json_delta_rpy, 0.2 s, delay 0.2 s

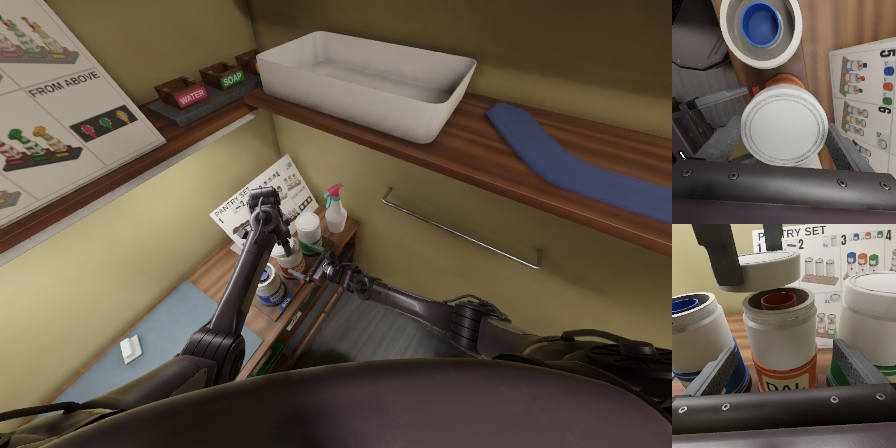R 531 68 927, 58 78 -22, 80 -59 0, 108. L 550 127 1013, 0 0 -100, 84 55 0, 89. Base. Head -7 53. Camera 129 -10 1650, 60 -7 -80, -12 -99 0

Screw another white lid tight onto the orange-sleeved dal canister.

{"right": {"position": {"x": 7.6, "y": 11.0, "z": -3.3}}, "left": {"position": {"x": 2.2, "y": -2.5, "z": -5.8}, "grip": 0.72}}
